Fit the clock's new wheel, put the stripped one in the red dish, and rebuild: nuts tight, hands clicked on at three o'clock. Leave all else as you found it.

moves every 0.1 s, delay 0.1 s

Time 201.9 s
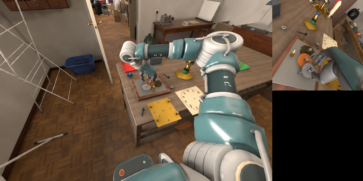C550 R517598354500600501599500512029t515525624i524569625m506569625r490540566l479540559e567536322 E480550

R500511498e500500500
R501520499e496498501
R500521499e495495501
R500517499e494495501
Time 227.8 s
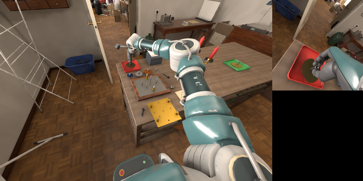C550 R489606418500600500483500599007t515533624i523555625m506555626r490543556l478542551e545544329 E480550

R496512503
R498507501
R500506499
R500506498
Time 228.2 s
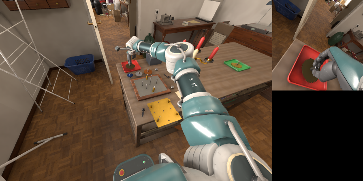C550 R488611420500600500483500598008t514532624i523554625m507555625r490543556l478542551e541548329 E480550

R500507498
R499506498
R499504498
Rt500507498i500499499m499494497
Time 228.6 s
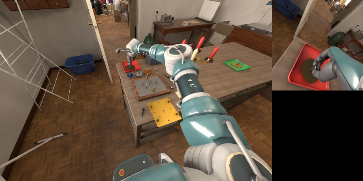C550 R488614420500600500483500599008t514532624i523554625m507555625r490543556l478542551e541549329 E480550

Rt500502499i500499500m500498499
Rt500499500i500501500m500501500
R500499498t500499500i500501500m500502500
Rt500499500i500502500m500502500
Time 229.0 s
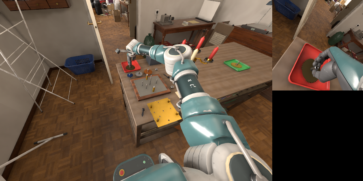C550 R488614420500600500483500599009t515531624i524555625m507556626r490543556l478542551e541549329 E480550

Rt500498500i500503500m500502500
Rt500495500i500508500m500507500r500499501l500499501
Rt500491500i500512500m500512500r500499502l500500503
Rt500494500i500511500r500498506l501498505
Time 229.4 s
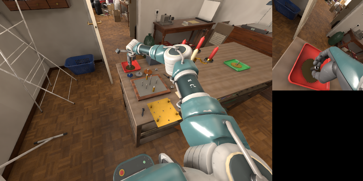C550 R488614420500600500483500599023t514525624i524563625m507564625r490542557l478541552e541550329 E480550

Rt500498500r500499504l500499503
Rr500499507l501498504
hold
Rr500499503l501499503
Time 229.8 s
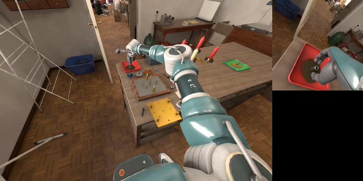C550 R488614420500600500483500599032t514523624i524570625m507570626r490541563l478539557e541550329 E480550

R500494498r500500501
R500490498r500500501
R499487498
R499488498
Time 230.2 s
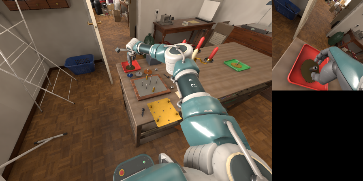C550 R488612420500600500483500599031t514523624i524570625m507570626r490540566l479539559e541549329 E480550

R500491498
hold
hold
hold
R508491488500501500500t501502500m499498499
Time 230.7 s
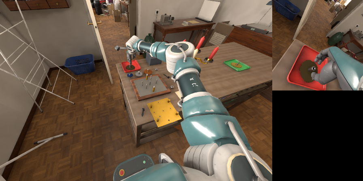C550 R488609420500600500483500599031t514523624i524570625m507570626r490540566l479539559e542547329 E480550

R517482476500502500500t501507499i500498500m499496499r500500498l500501499
R527478466501502500500t500501500i500501500m500499500r501500500l500500501
R532482460500502500500t500504499i500498500m500498500r500500499l501500500e550477485
R534484457500503500500t500497500i500500501m500502500r500500501l501500501
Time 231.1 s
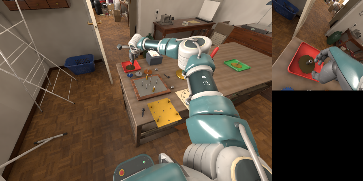C550 R494604412500600501485499599026t515527624i524569625m506567625r490540565l478539559e555540326 E480550

R533484457499503500500i500499500
R533484457499503500500t500497501
R534484457499503500500
R534484457499503499500
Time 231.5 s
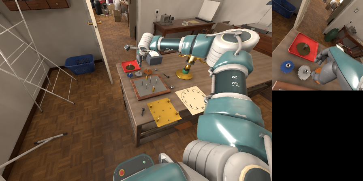C550 R508597394499600501489499599029t515525624i524568625m506569625r490540566l479539560e576534317 E480550

R533484457499502499500
R533486457499502500500
R534488457500503500500
R535493457500503499500e536514464
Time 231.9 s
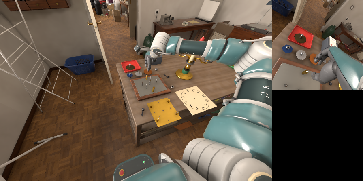C550 R523591376499600501493499600029t515524624i524568625m506569625r490540566l479539560e594535305 E480550

R535498456499503499500
R535502456499503500500
R536504456499503500500
R536505456499502499500
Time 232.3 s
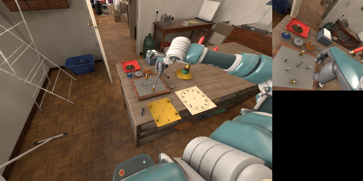C550 R539590356499600501498499600029t515524625i524568625m506569625r490540566l479539560e612548283 E480550

R535505457499502499500
R535505457499503499500e516544446
R534504459500503499500e510545444
R527504466500502499500e504537453
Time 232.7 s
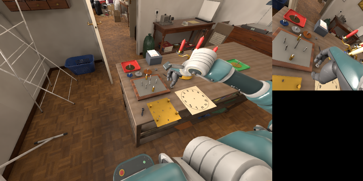C550 R552592340500600501502499600029t515524625i524568625m506569625r490540566l479539560e618561267 E480550

R520503475499502499500e501526464
R510502486
R503500495
hold
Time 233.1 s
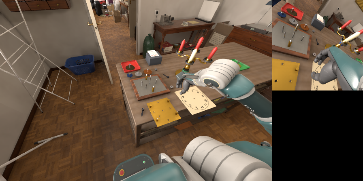C550 R561593330500600501504499600029t515524625i524568625m506569625r490540566l479539560e618573252 E480550

hold
hold
hold
B500498500
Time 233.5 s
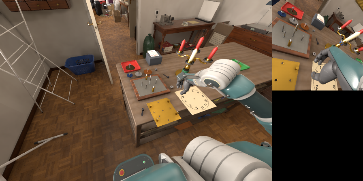C550 R561593329500600500504500600029t515524625i524568625m506569625r490540566l479539560e619572252 E480550

B500495500
B500491500
R500500500 B500487500
B500483500
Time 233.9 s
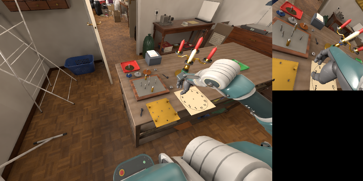C550 R561593330500600500504500600029t515524625i524568625m506569625r490540566l479539560e619572252 E480550

B499479500
B499476500
B499473500
B499470500
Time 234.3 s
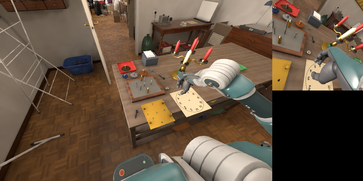C550 R561593330500600500504500600029t515524625i524568625m506569625r490540566l479539560e619572252 E480550

B499466500
B499463500
B499461500
B499458500
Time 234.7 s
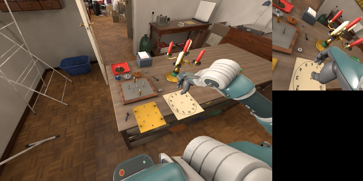C550 R561593330500600500504500600029t515524625i524568625m506569625r490540566l479539560e617572252 E480550

B499456500
B499454500
B499452500
B499450500
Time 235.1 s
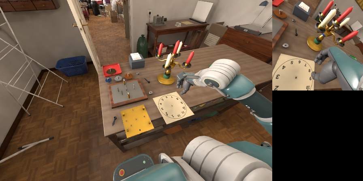C550 R561593330500600500504500600029t515524625i524568625m506569625r490540566l479539560e616572251 E480550

B499448500
B499447500
B498447500
B498446500
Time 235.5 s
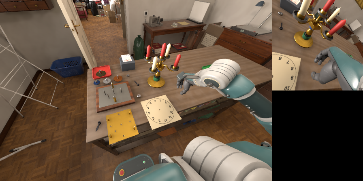C550 R561593330500600500504500600029t515524625i524568625m506569625r490540566l479539560e619572252 E480550

B499446501
B499446501
B499446500
B498446500
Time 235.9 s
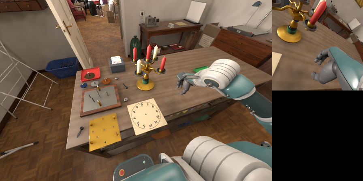C550 R561593330500600500504500600029t515524625i524568625m506569625r490540566l479539560e619572252 E480550

B499447500
B499448500
B499449500
B498450500
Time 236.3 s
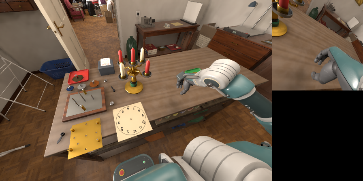C550 R561593330500600500504500600029t515524625i524568625m506569625r490540566l479539560e616572251 E480550

B498452500
B499455500
B499457500
B499459500
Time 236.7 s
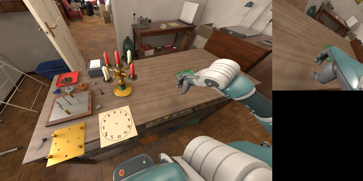C550 R561593330500600500504500600029t515524625i524568625m506569625r490540566l479539560e616572252 E480550

B499462500
B499465500
B499468500
B499470500
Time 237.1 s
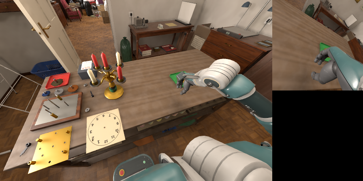C550 R561593329500600500504500600029t515524625i524568625m506569625r490540566l479539560e617572252 E480550

B500474500
B500477500
B500481500
B499485500
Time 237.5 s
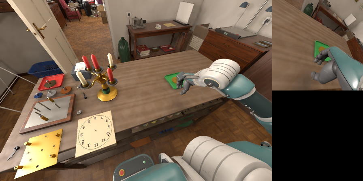C550 R561593329500600500504500600029t515524625i524568625m506569625r490540566l479539560e617572252 E480550

B499489500
B500492500
hold
hold
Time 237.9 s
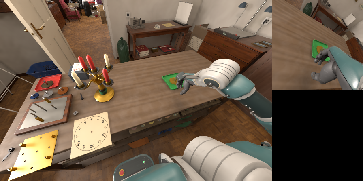C550 R561593330500600500504500600029t515524625i524568625m506569625r490540566l479539560e618572252 E480550

hold
hold
hold
R500500502
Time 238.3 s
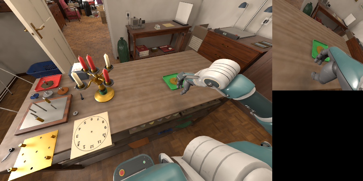C550 R561593330500600500504500600029t515524625i524568625m506569625r490540566l479539560e619572252 E480550

R504502513500499500500
R508504526500498500500
R511506537500497500500
R513507543500497500500e500489518
